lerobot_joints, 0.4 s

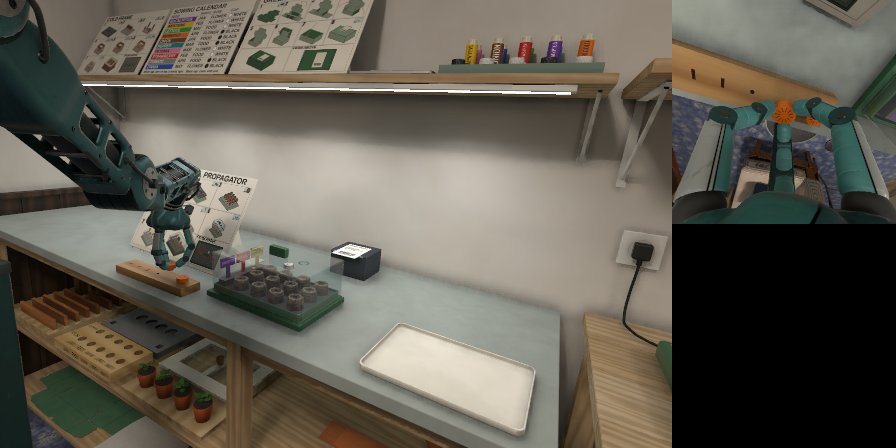R joints -110 47 46 31 -67 127, -171 531 65, 0 0 -100, 93 -37 0, 24, tips 0 -20 152, 18 10 152, -17 10 152. Torso joints 727. Base. Camera 502 -214 421, -30 93 -24, 94 32 7
{"j1.pos": -110.1, "j2.pos": 47.3, "j3.pos": 46.1, "j4.pos": 31.3, "j5.pos": -67.5, "j6.pos": 126.7, "grip.pos": 16, "thumb_x.pos": 0.0, "thumb_y.pos": -20.4, "thumb_z.pos": 151.9, "index_x.pos": 17.8, "index_y.pos": 10.3, "index_z.pos": 151.8, "middle_x.pos": -17.0, "middle_y.pos": 9.8, "middle_z.pos": 151.6, "t1.pos": 727.0, "forward.pos": 0.0, "left.pos": 0.0, "turn_left.pos": 0.0}

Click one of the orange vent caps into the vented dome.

{"j1.pos": -107.4, "j2.pos": 48.4, "j3.pos": 61.2, "j4.pos": 30.2, "j5.pos": -82.9, "j6.pos": 132.9, "grip.pos": 6, "thumb_x.pos": 0.0, "thumb_y.pos": -12.7, "thumb_z.pos": 148.7, "index_x.pos": 8.2, "index_y.pos": 4.8, "index_z.pos": 146.9, "middle_x.pos": -7.6, "middle_y.pos": 4.4, "middle_z.pos": 146.7, "t1.pos": 727.0, "forward.pos": 0.0, "left.pos": 0.0, "turn_left.pos": 0.0}
